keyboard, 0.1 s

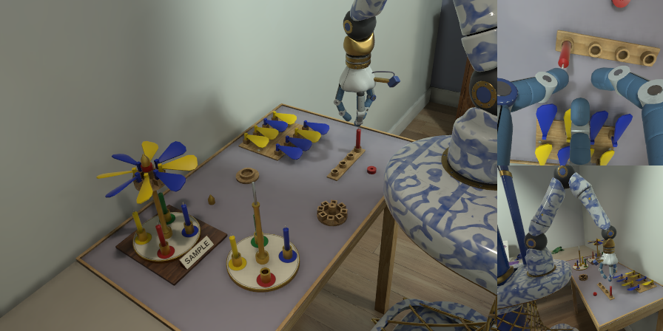R 218 637 1047, 0 100 -1, -85 0 -53, 23, tips 0 -20 146, 17 10 147, -17 10 146. Base. Camera 761, -6 59 81, 99 10 0

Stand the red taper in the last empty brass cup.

> d2 f7 w3 x1
